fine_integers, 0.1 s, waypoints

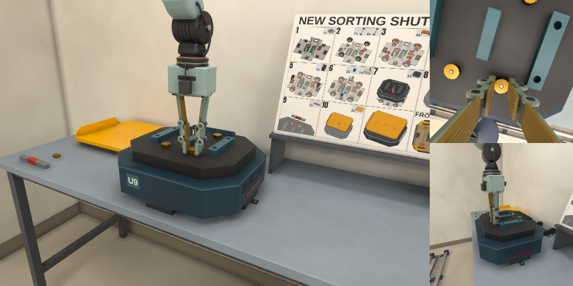R 778 -52 188, 0 0 -100, 15 -99 0, 26. Base. Camera 52 -495 510, 84 42 -34, 46 -89 3
77825,-5180,18771,-31308,-2368,40,2563,0,0,0

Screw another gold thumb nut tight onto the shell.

77827,-5173,18850,-31310,-2354,41,1299,3,29,-4
